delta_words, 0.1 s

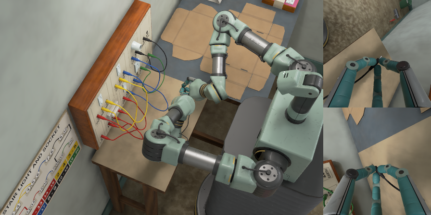R 102 1586 994, -51 70 51, 4 61 -79, 7, tips 0 -13 147, 11 4 144, -10 3 144. L -3 1585 669, -36 73 -58, -32 -68 -66, 7, tips 0 14 147, 11 -4 144, -9 -4 143. Base. Camera 1660, 0 87 49, 100 0 0

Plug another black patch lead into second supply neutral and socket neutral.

R right 14 up 18 near 4 tipnear 5 ccw 2 tipright 6 close 7t500500500i490499495m510499495 L right 22 up 18 away 13 tipaway 6 cw 8 tipleft 2 close 7t500500500i493500497m508500496
